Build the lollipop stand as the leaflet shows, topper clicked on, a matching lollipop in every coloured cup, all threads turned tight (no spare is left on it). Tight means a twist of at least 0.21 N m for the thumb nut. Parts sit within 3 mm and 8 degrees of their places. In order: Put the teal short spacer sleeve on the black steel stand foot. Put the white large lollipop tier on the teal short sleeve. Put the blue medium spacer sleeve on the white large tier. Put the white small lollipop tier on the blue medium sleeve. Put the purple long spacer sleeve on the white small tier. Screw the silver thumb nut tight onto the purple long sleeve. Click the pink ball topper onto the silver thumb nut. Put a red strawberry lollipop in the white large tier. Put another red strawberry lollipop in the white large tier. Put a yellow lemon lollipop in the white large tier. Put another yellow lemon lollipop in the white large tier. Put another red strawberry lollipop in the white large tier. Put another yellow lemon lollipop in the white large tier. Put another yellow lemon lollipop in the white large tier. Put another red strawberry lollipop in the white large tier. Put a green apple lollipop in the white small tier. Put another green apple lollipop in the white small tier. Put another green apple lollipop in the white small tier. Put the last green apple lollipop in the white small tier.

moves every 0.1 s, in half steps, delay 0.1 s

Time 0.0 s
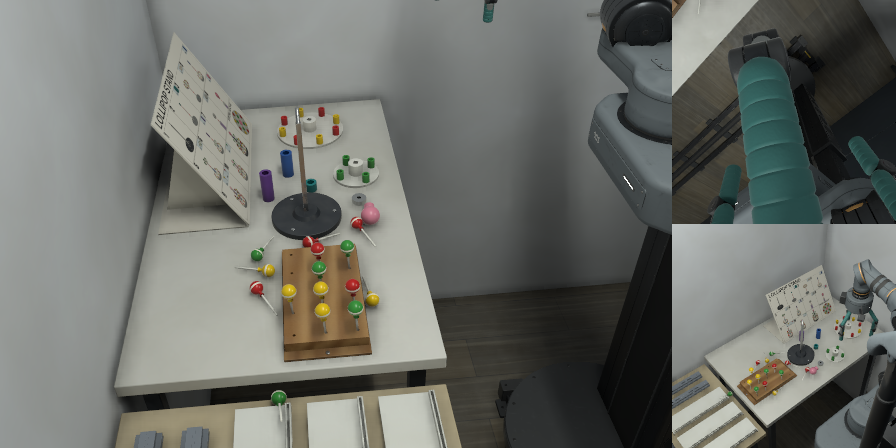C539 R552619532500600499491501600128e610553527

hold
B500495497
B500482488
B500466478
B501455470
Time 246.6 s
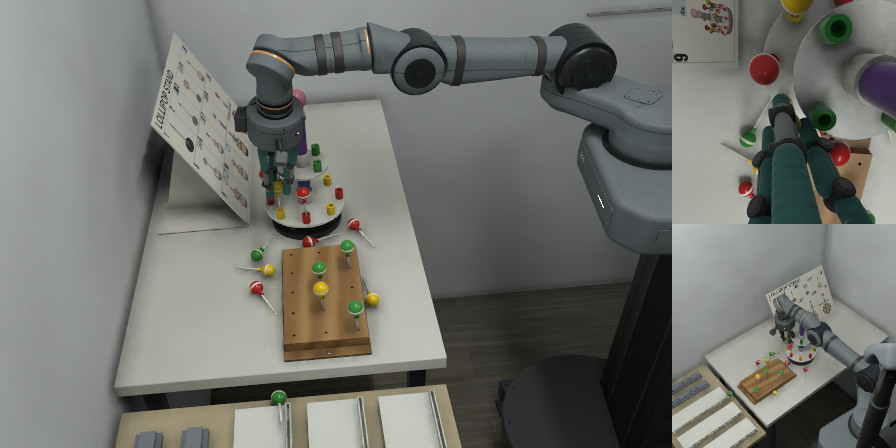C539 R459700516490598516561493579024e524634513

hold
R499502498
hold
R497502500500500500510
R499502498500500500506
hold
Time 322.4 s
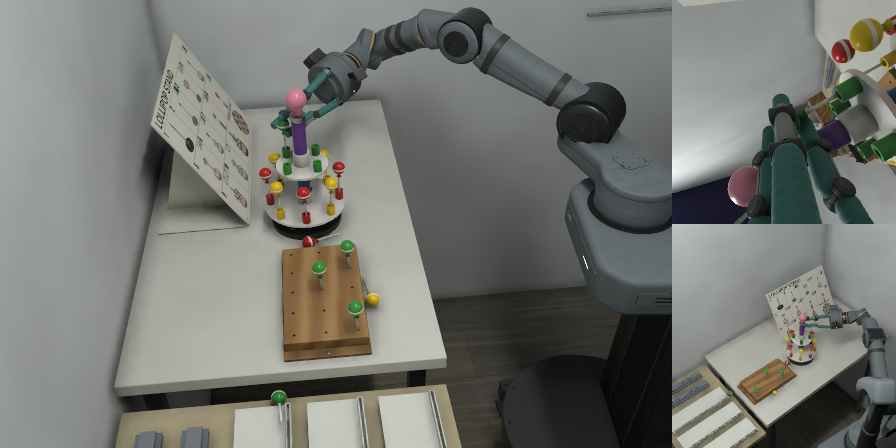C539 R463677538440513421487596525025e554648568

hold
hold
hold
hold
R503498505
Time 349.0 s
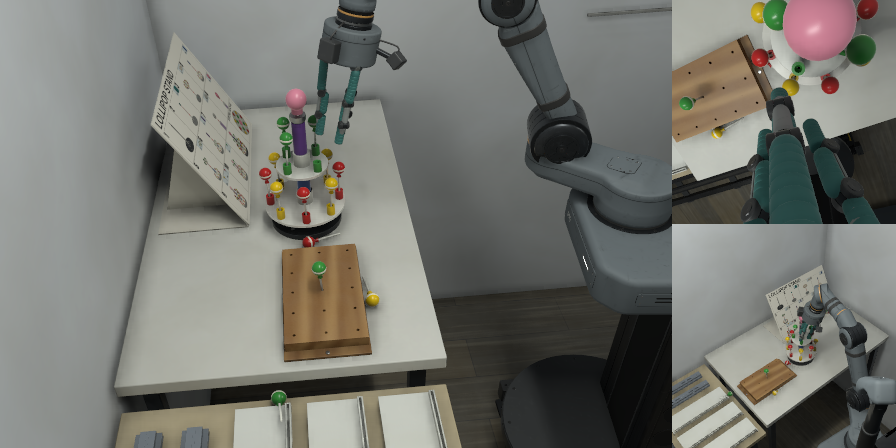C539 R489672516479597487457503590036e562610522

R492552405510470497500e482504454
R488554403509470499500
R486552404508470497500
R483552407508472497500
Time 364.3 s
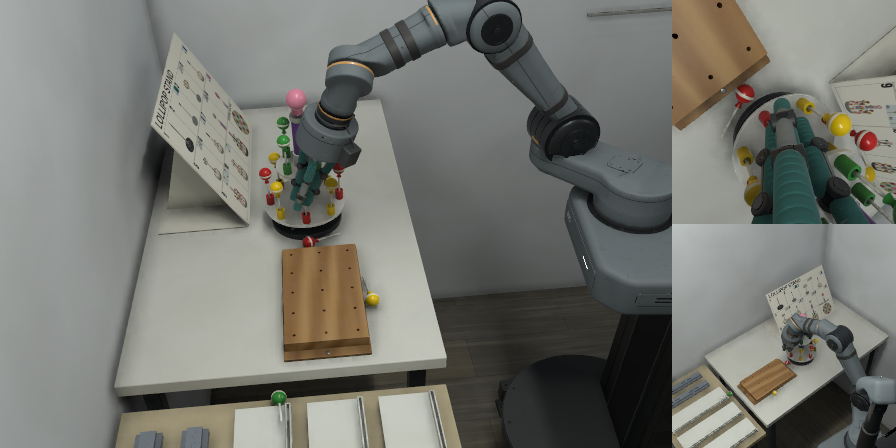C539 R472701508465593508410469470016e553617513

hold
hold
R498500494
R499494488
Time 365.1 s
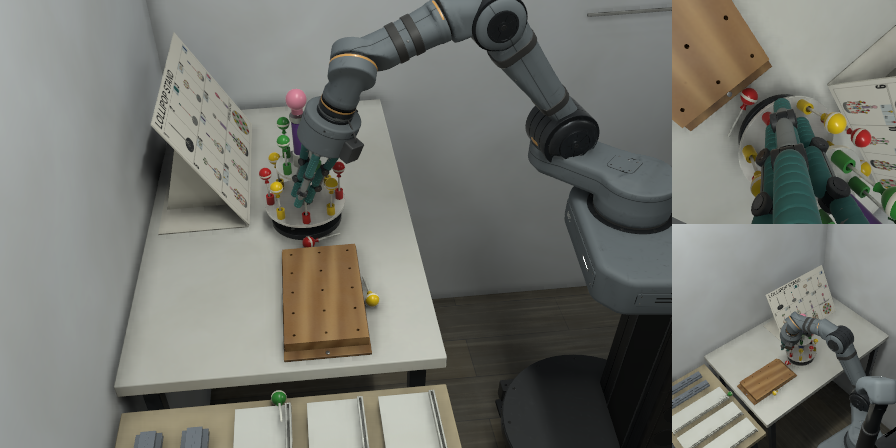C539 R473695504465593506409468473016e555615512

R536406509491512501500
R533414526490512503500
R528428546490514503500
R525438563488514501500
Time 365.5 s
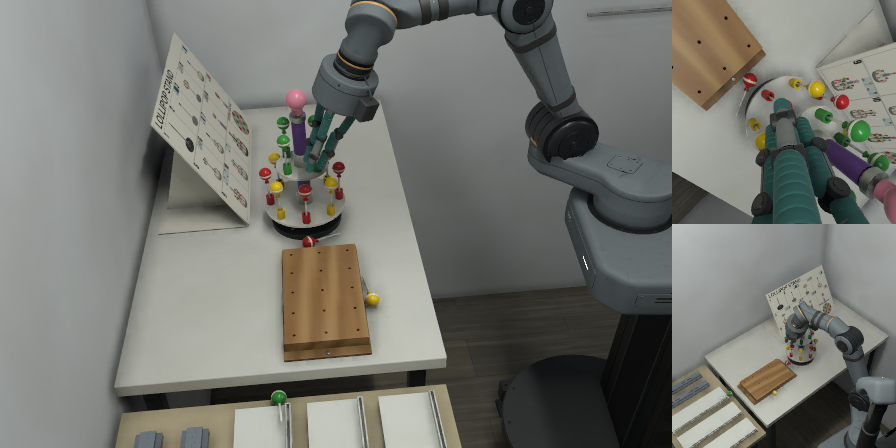C539 R480676506462593503409463483016e564609514

R522450580488514501500
R517460593488514501500
R508468600487516502500
R497476603486518500500
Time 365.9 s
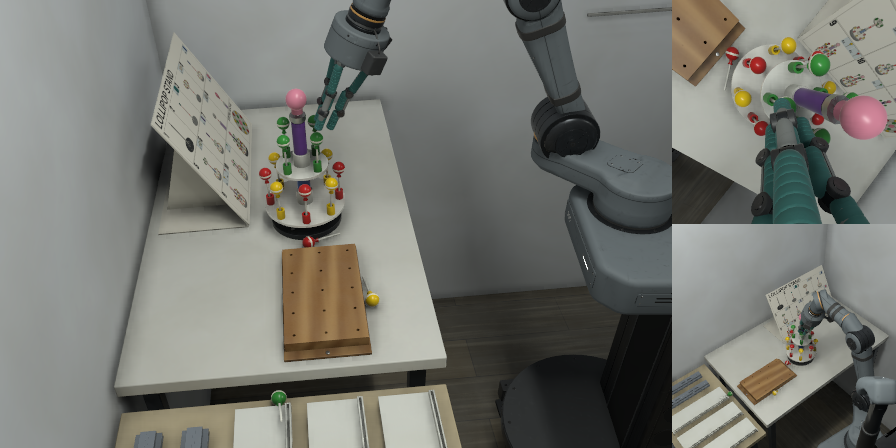C539 R484666524461592499408461496016e571608522

R484486602484520502500
R474494597484522502500
R460504582484520502500
R450516560485518503500
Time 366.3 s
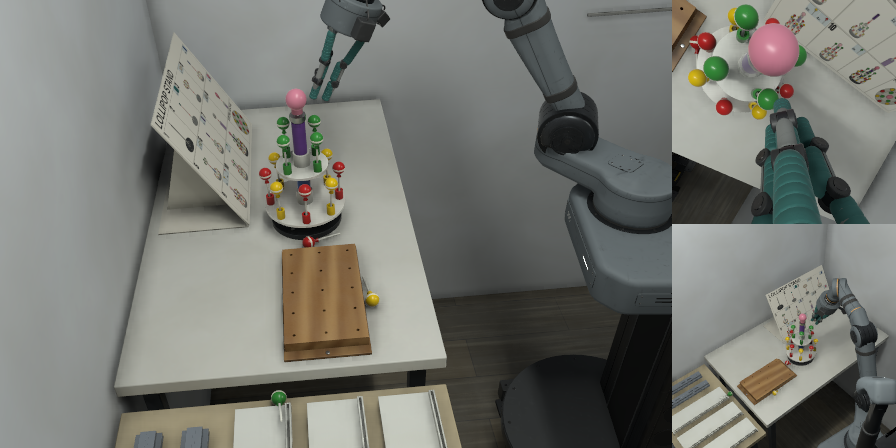C539 R480663545460592494409461515016e565611533

R440528533487516502500
R435536509490514503500
R437546488494510502500
R445550475497506502500e468528496
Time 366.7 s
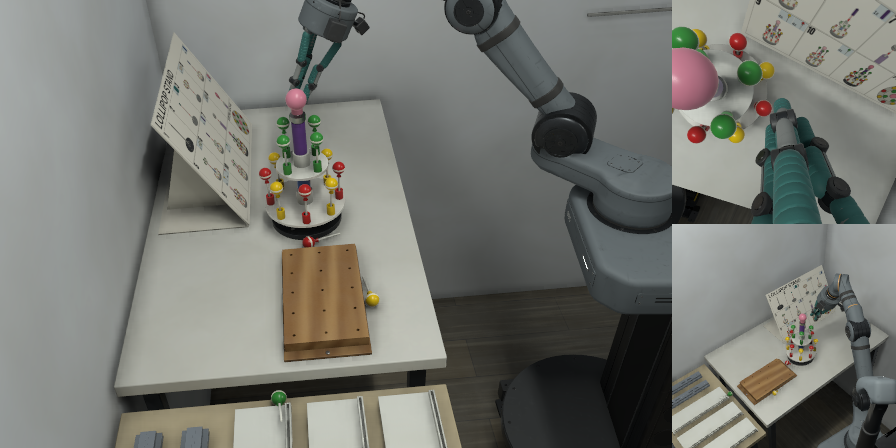C539 R468669551459590489411463528016e552620540

R459544473500504503500
R473532480
R485516486
R494506492500500500500
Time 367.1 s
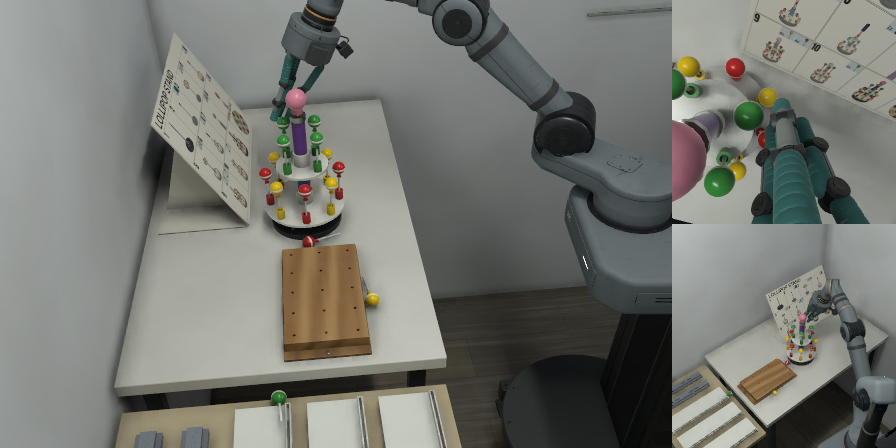C539 R461678546458590489412463530016e547625538

R499500498
hold
hold
R503498493
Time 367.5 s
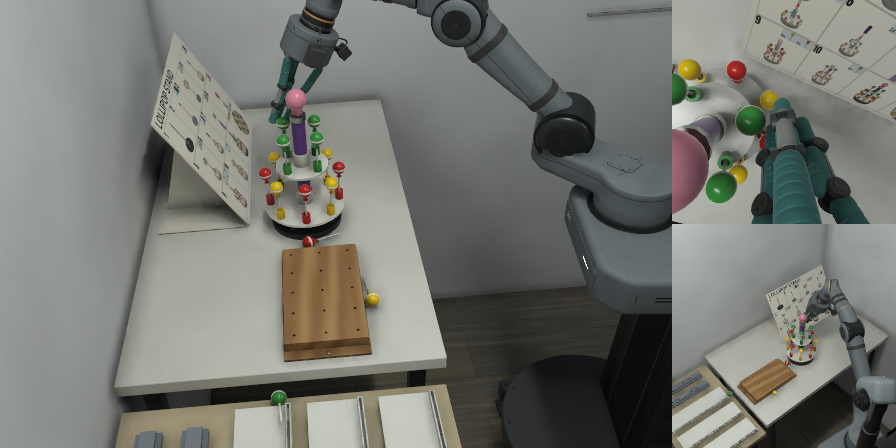C539 R460678546458590489412463530016e546625538

R505494489
R505494487
R505500489
R503502490
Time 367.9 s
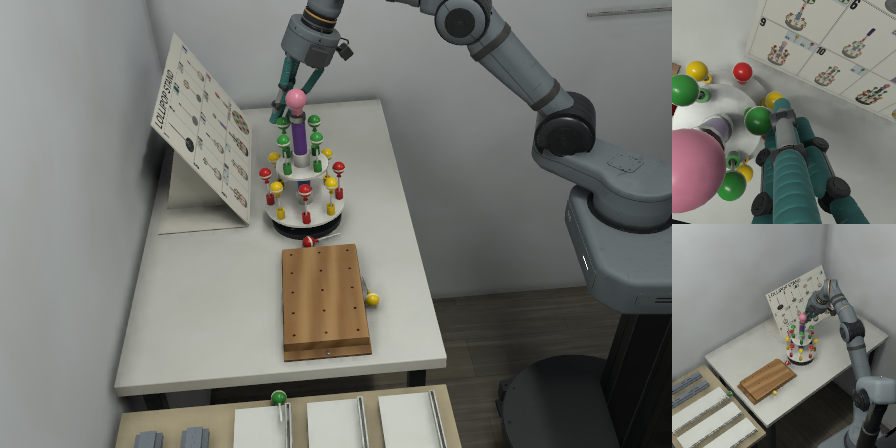C539 R461677544458590489412463530016e547624537

R501500492
R501500492
R501500494
R500500497
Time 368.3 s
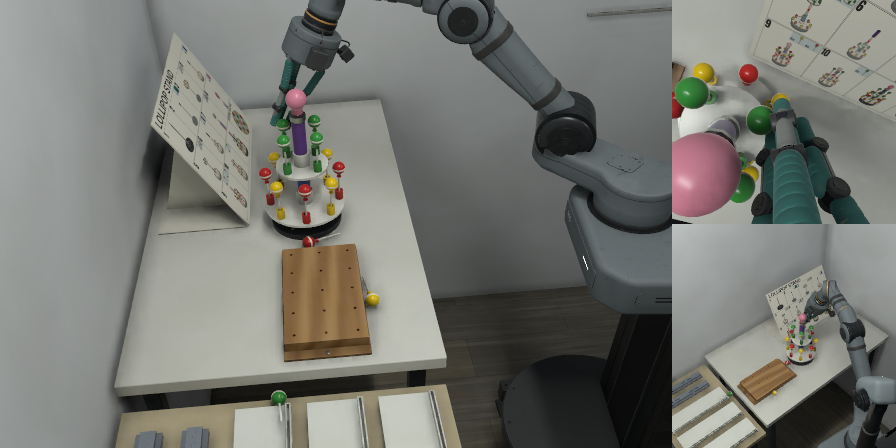C539 R461677542458590489412463530016e548623536

hold
hold
R499498506
R498498511
R496498518498504501500
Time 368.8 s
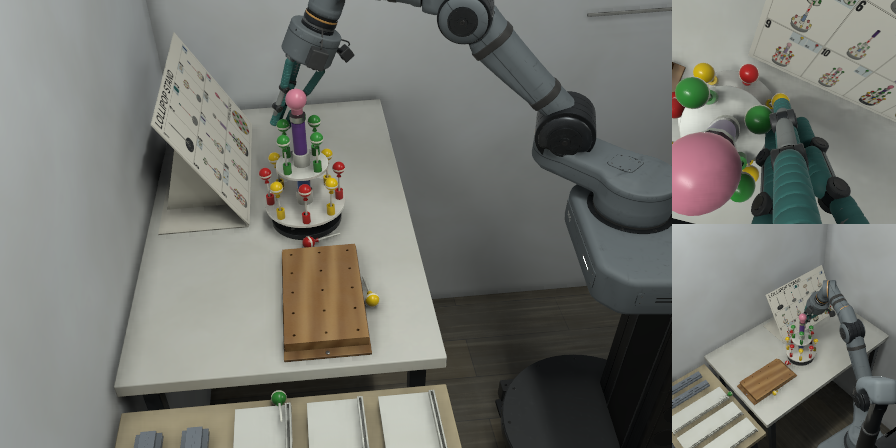C539 R461677543458590489412463530016e548623536

R495500521493508500500
R494502519486516500500
R492506513480524500500
R490508507476528500500
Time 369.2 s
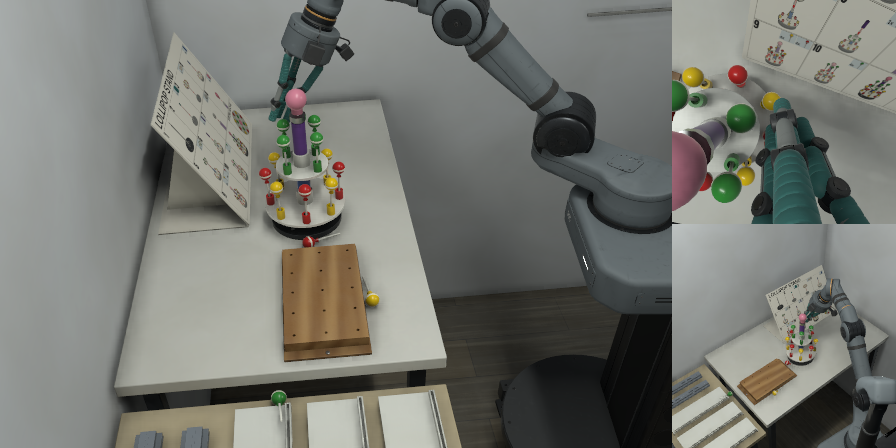C539 R460677546457589486415466541016e547625539

R489508505476530500500
R491510509476530497500
R493508507475528496500
R491508504473526497500
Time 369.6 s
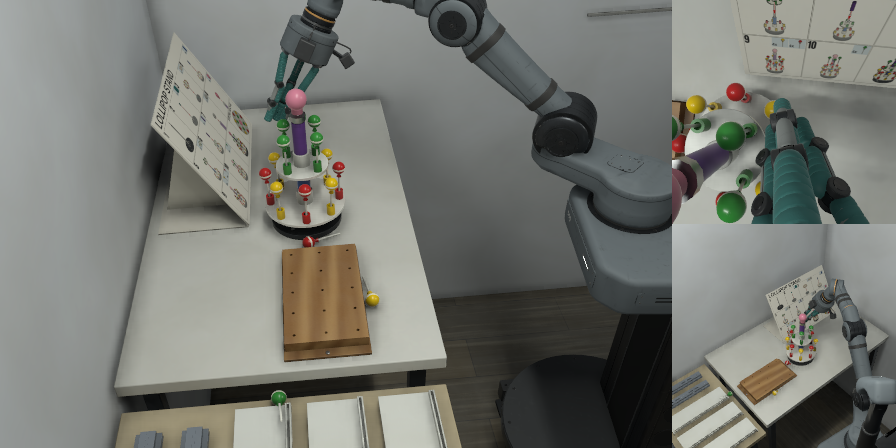C539 R458679548455587480427477564016e546627542

R489510505474528499500
R489510505475528496500
R491510504475526496500
R490514503475526496500
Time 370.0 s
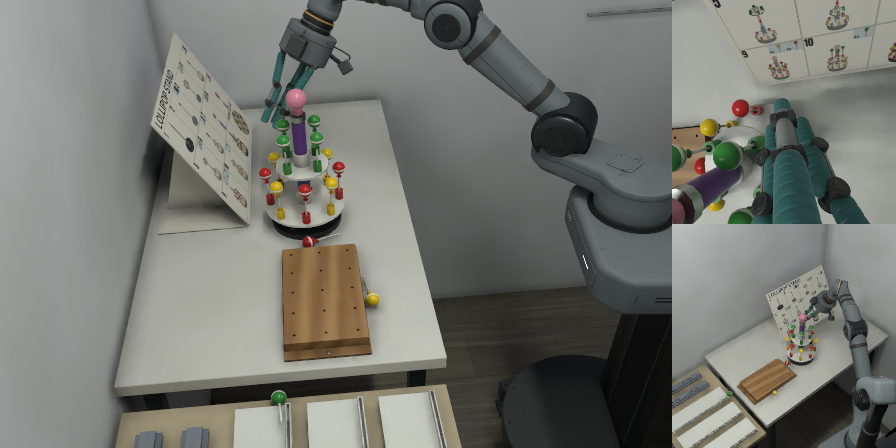C539 R456681549453584473441493580016e544630546

R489514505474526494500
R489516505473526493500
R488520504474526491500
R488526504474526491500
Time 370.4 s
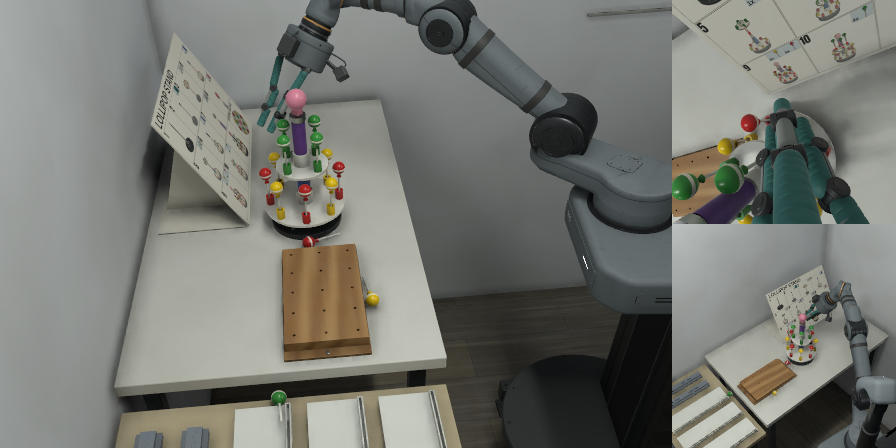C539 R454684550451580466458512590016e542634549

R490528503474526491500
R488532501475524493500
R489534498475522493500
R489538491480518492500
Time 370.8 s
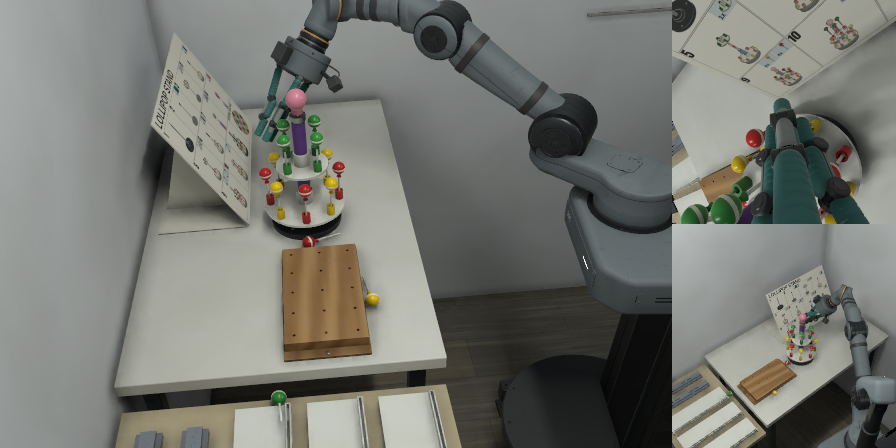C539 R451691550449576460476532592016e541638551

R488540486484514494500
R488534484490510497500
R492524489494506499500
R497512492497502500500
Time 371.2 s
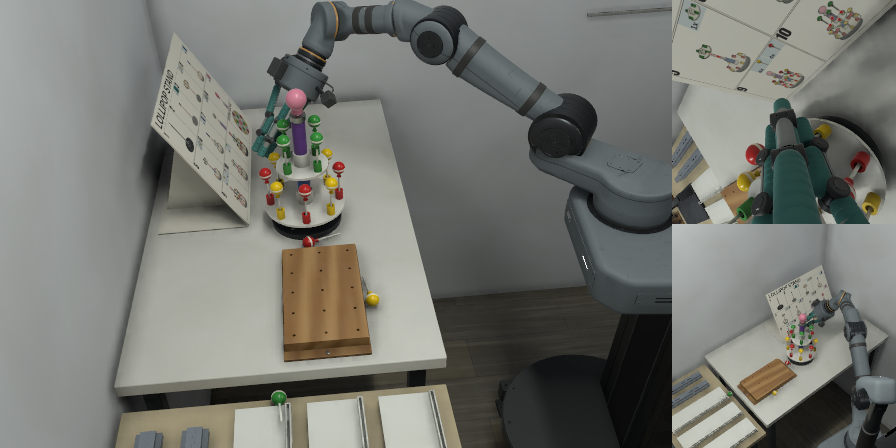C539 R449699547448574457487543589016e539641552

hold
hold
hold
R504498499
R508498497
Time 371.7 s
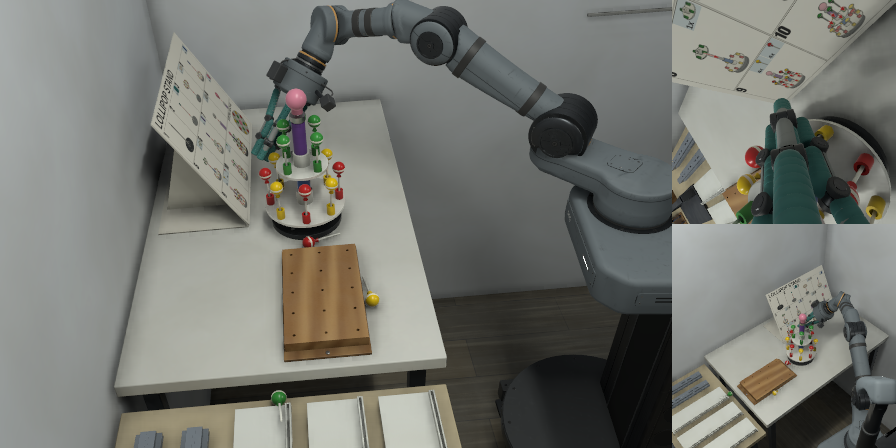C539 R449699547448574456487543589016e539641552

R512498496
R513498494
R511500495
R509500496
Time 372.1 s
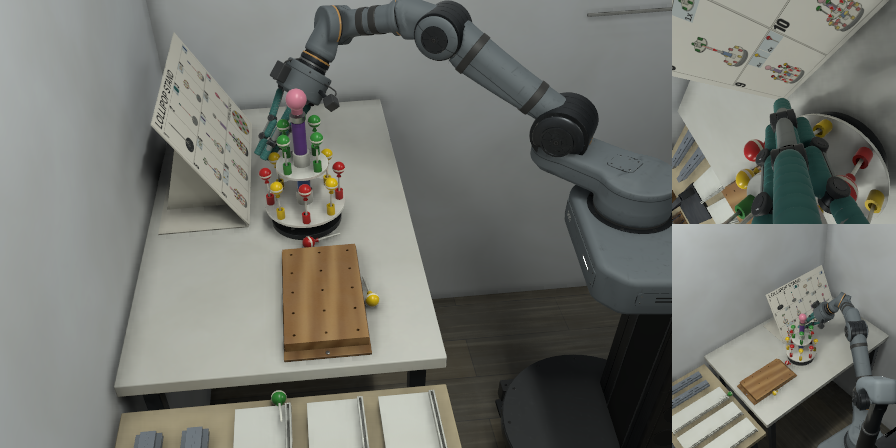C539 R451699546448574457487543589016e541638551

R508500497
R507500495
hold
hold
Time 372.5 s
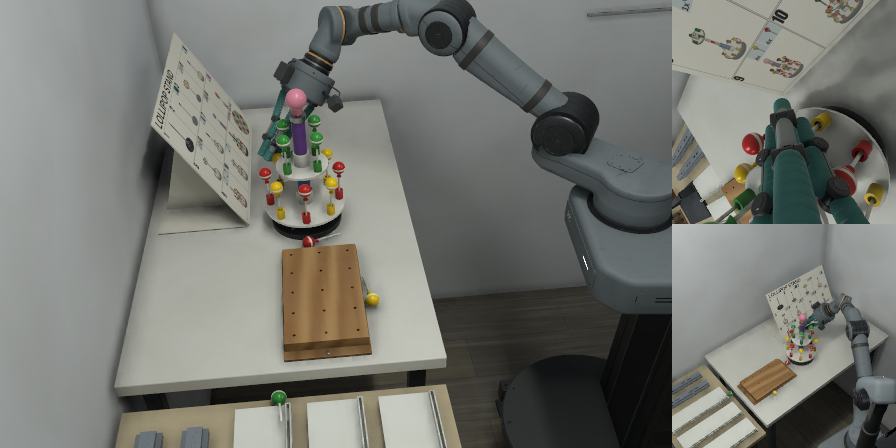C539 R453699545448574457487543589016e543635551

hold
R496498505
R493496510
R492490520
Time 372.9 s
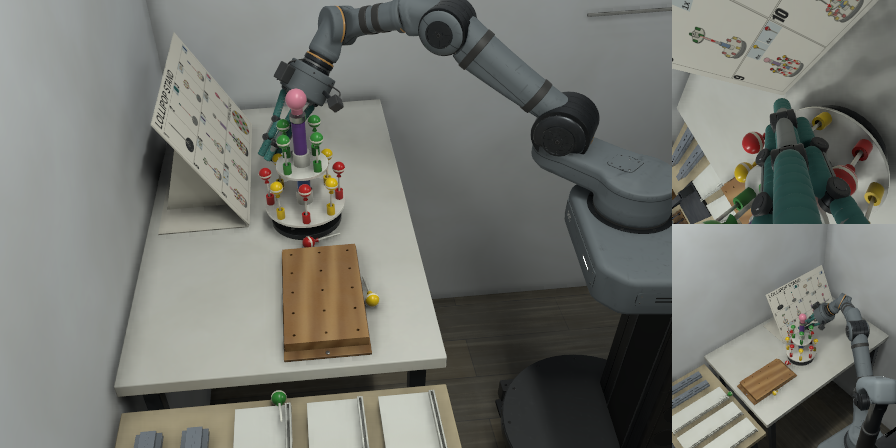C539 R452699545448574457487543589016e543636551

R495480531
R511464543499502498500
R530450550496502498500
R552440542493504500500
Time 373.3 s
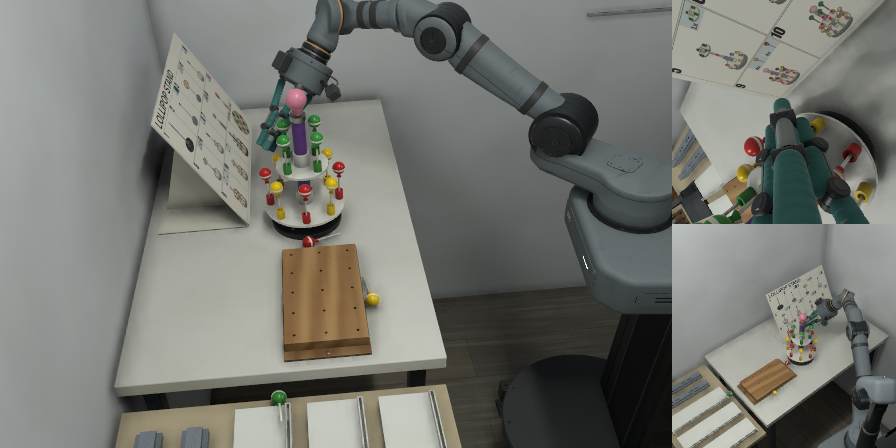C539 R452695551449574457487544589016e541639554

R566438527487506499500
R578436506484506499500
R583436492486506498540
R587436485486504498540
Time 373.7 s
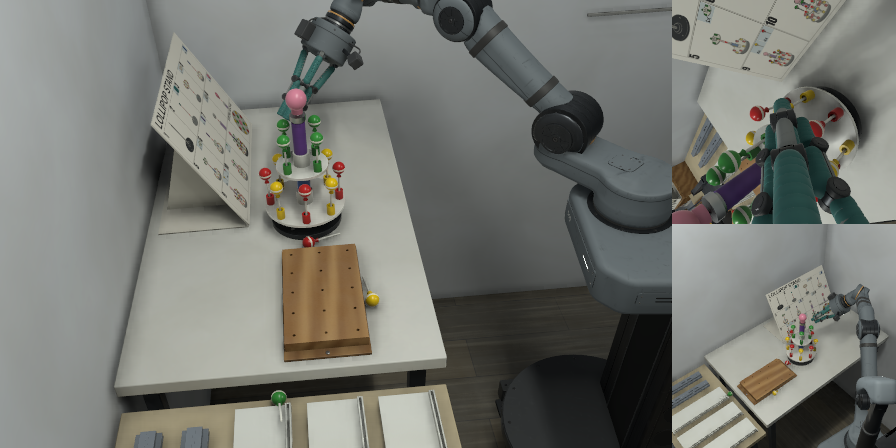C539 R465681558447571453491550586016e553630558

R590436482486504498540
R589442483488504496540e579452490
R584446484489502495540
R572452488490500497532
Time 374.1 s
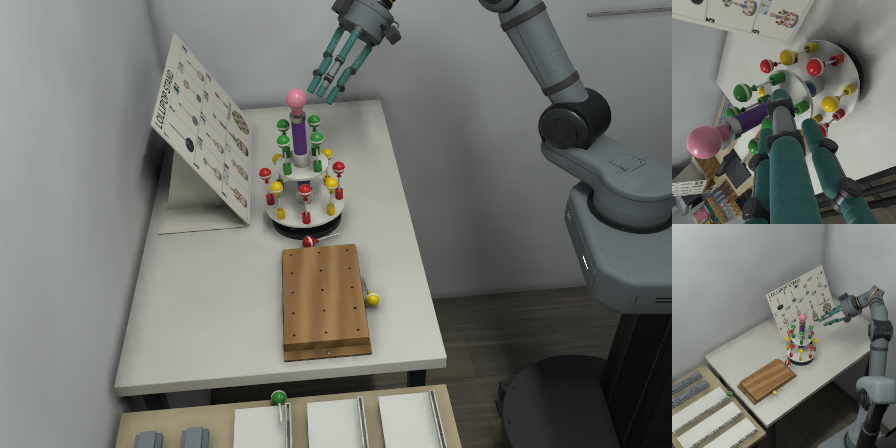C539 R484668555445567450496558582038e570617555

R556462489492500499500
R537476491493500497500
R524486495
R510494497
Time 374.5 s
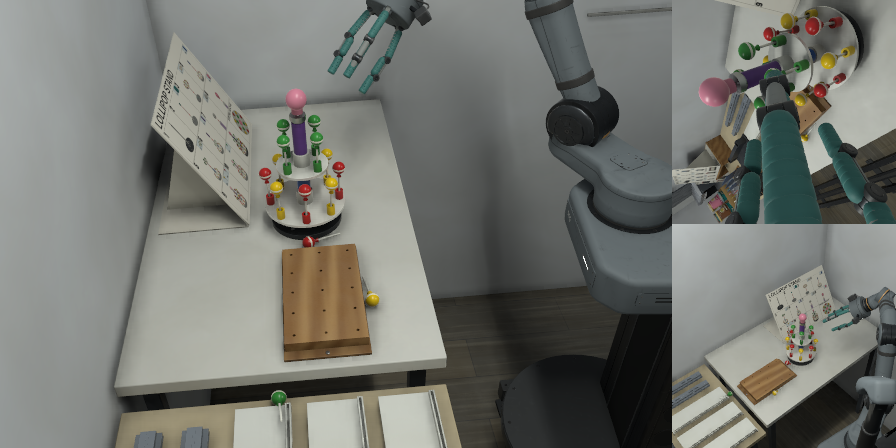C539 R497659553444564447498562578070e581611553

hold
hold
hold
hold
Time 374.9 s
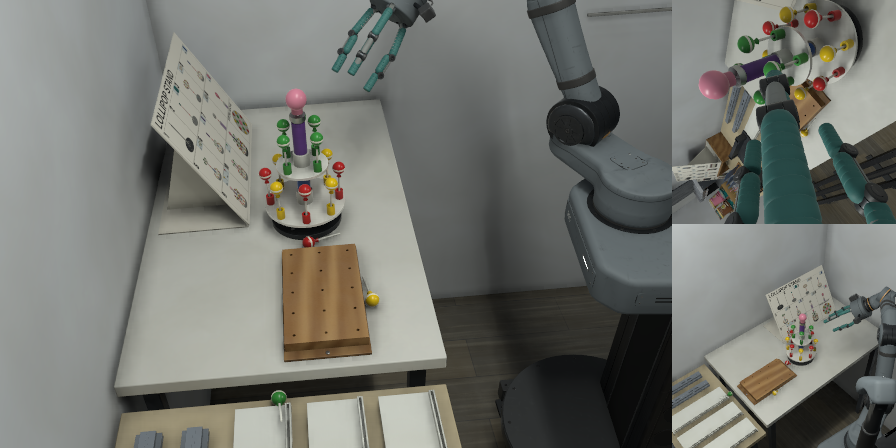C539 R498659553445564447498562578070e582611553

hold
hold
hold
hold
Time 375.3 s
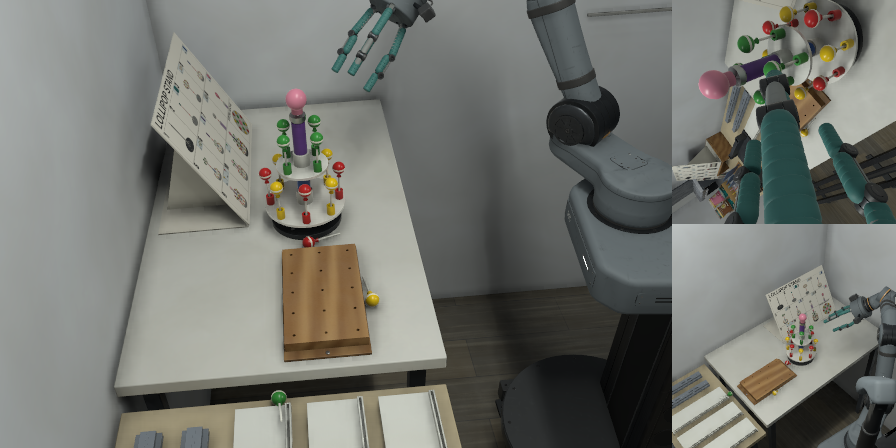C539 R498659553445564447497563578070e582611553

hold
hold
hold
hold
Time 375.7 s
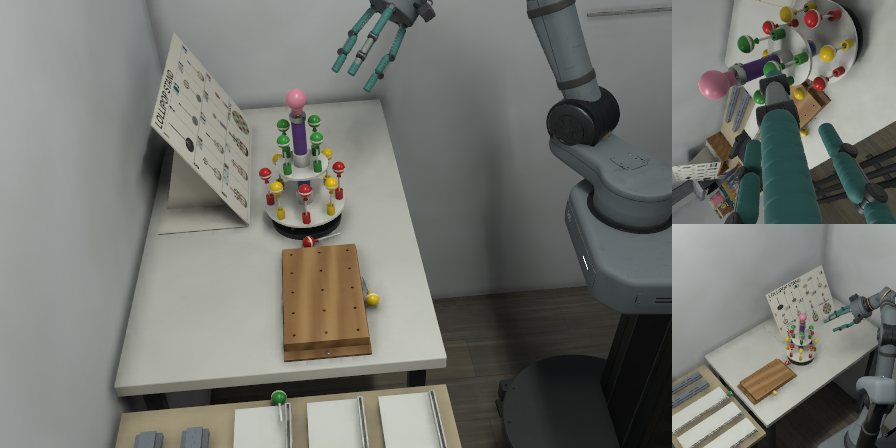C539 R498659553445564447497563578070e582611553

done
